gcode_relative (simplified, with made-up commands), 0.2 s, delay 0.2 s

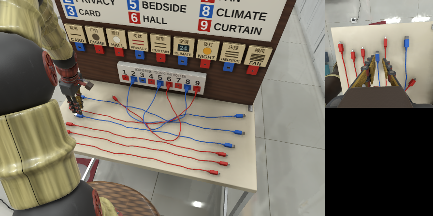R 572 321 60, 1 11 -99, 100 -8 0, 23. Camera -42 -175 820, 66 12 -74, 17 -99 -1

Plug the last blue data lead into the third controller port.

G91 G1 X-0.9 Y0.1 Z0.2 A0.0 B0.0 C0.0 S23.1
